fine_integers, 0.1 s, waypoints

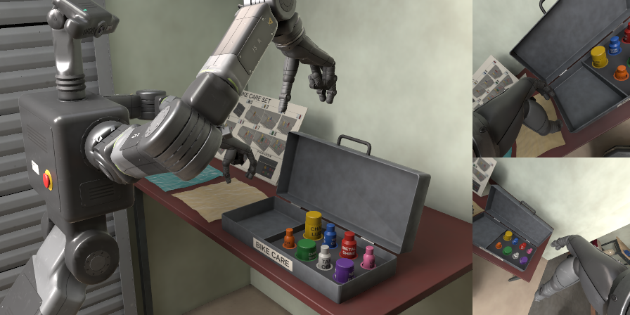R 316 -448 487, 0 0 -100, 100 0 0, 96, tips 15 -12 123, 23 106 124, 6 106 125, -10 41 66, -21 39 62. L 439 -55 171, -1 0 -100, -100 9 1, 54, tips 15 -12 124, 24 -81 125, 7 -81 125, -10 -40 66, -21 -39 60. Base. Camera -392 -1177 736, 56 76 -34, 80 -60 -2
31605,-44824,48683,22197,22211,1,9600,1509,-1231,12298,2323,10553,12429,588,10632,12533,-951,4053,6643,-2093,3863,6161,43870,-5542,17109,21130,-23167,-94,5379,1525,-1225,12398,2406,-8075,12533,666,-8133,12523,-981,-4001,6577,-2144,-3927,5970,0,0,0

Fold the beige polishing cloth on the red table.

31646,-44813,48678,22229,22227,12,9600,1492,-1200,12307,2312,10564,12424,594,10632,12533,-1042,4051,6693,-2095,3847,5996,43554,-4940,16652,20194,-23023,31,5458,1448,-1138,12491,2400,-8026,12532,669,-8123,12524,-986,-4049,6550,-2121,-3930,5982,-26,0,5
